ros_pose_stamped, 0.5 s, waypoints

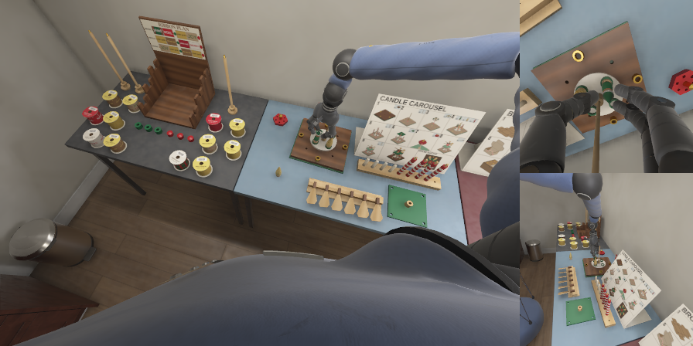R 740 -370 129, 11 -5 -99, 81 59 6, 24, tips 0 -24 177, 15 23 178, -15 22 178. Base. Camera 122 -16 930, 48 -6 -88, -12 -99 0
pose: {position: {x: 0.7398, y: -0.3700, z: 0.1295}, orientation: {x: 0.455, y: 0.888, z: 0.002, w: 0.058}}
gripper: {position: 0.0242}
thumb: {thumb_x: 0.0000, thumb_y: -0.0242, thumb_z: 0.1766}
index: {index_x: 0.0152, index_y: 0.0226, index_z: 0.1784}
middle: {middle_x: -0.0152, middle_y: 0.0224, middle_z: 0.1777}
base: {forward: 0.0000, left: 0.0000, turn_left: 0.000}

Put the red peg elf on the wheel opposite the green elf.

pose: {position: {x: 0.7763, y: -0.3417, z: 0.1831}, orientation: {x: 0.392, y: 0.918, z: 0.003, w: 0.056}}
gripper: {position: 0.0340}
thumb: {thumb_x: 0.0000, thumb_y: -0.0287, thumb_z: 0.1766}
index: {index_x: 0.0152, index_y: 0.0271, index_z: 0.1784}
middle: {middle_x: -0.0152, middle_y: 0.0269, middle_z: 0.1787}
base: {forward: 0.0000, left: -0.0001, turn_left: -0.001}
